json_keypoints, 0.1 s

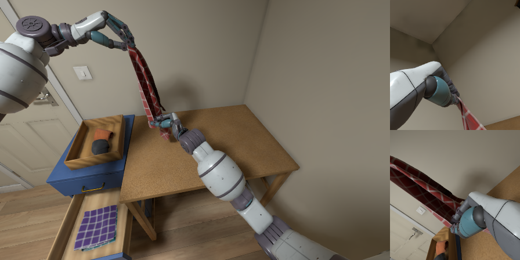R 760 67 1062, 39 90 -21, 92 -40 0, 0, tips 19 49 153, 31 62 155, 5 61 155. L 815 99 1389, 19 -79 -58, -13 57 -81, 0, tips 17 -47 155, 26 -60 154, 6 -62 155. Base. Head -12 41. Camera 159 -15 1507, 74 -15 -66, -20 -98 0
{"right": {"points": [712.7, -40.4, 1086.7, 750.9, 71.1, 1062.1, 769.2, 63.1, 1062.1], "thumb": [19.3, 49.4, 153.4], "index": [31.2, 61.6, 154.7], "middle": [4.7, 61.3, 154.6]}, "left": {"points": [791.3, 193.0, 1459.6, 813.4, 104.2, 1381.3, 816.0, 92.8, 1397.5], "thumb": [17.2, -47.5, 154.5], "index": [26.2, -60.3, 153.7], "middle": [6.3, -62.4, 154.7]}, "base": [0.0, 0.0, 0.000], "head": [-0.201, 0.720]}

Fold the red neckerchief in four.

{"right": {"points": [716.7, -41.6, 1084.2, 754.9, 69.8, 1059.4, 773.2, 61.7, 1059.3], "thumb": [24.7, 77.2, 142.1], "index": [28.4, 43.3, 146.4], "middle": [6.5, 51.4, 149.3]}, "left": {"points": [796.6, 191.0, 1456.6, 818.4, 102.3, 1378.1, 821.1, 90.9, 1394.3], "thumb": [24.5, -80.6, 141.8], "index": [28.9, -44.4, 146.5], "middle": [6.7, -53.9, 150.4]}, "base": [-28.5, 12.0, 0.002]}
